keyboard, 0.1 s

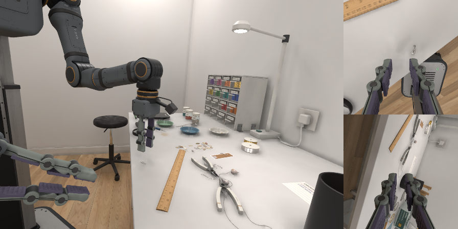R -121 155 214, 76 44 49, 28 -89 37, 14. L -69 217 520, 0 100 2, -47 1 -88, 30. Camera 272, 2 22 98, 100 -7 0

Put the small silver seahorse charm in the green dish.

L> a1 f4 s6
